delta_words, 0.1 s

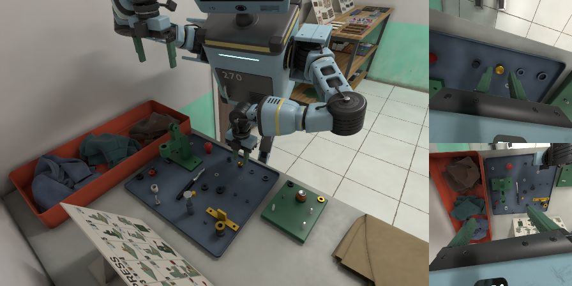R -187 259 713, 0 100 0, 87 0 -49, 110. L 73 652 680, 1 100 0, 79 -1 -62, 34. Base. Camera 701, -3 64 77, 100 5 0

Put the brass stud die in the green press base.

R right 0 L left 1 down 8 tipaway 0
